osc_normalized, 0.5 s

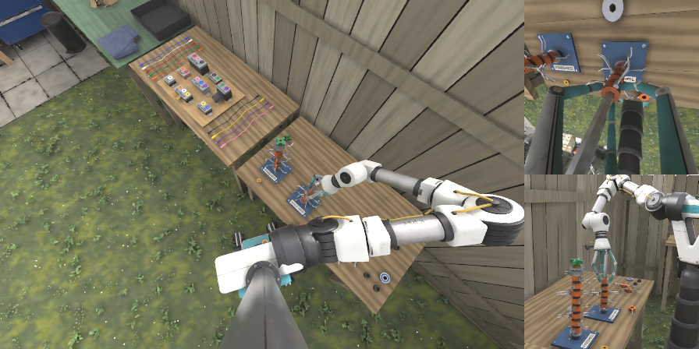R 247 -336 187, 12 29 -95, -99 5 -10, 37, tips 0 -25 199, 20 12 198, -23 13 199. Base. Camera 45 -26 1163, 35 -9 -93, -27 -96 -1

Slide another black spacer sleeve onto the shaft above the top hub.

[-0.003, -0.003, -0.002, 0.000, 0.000, 0.000, 0.42, 0.000, -0.043, 0.001, 0.046, 0.020, 0.007, -0.032, 0.023, 0.001, 0.000, 0.000, 0.000]
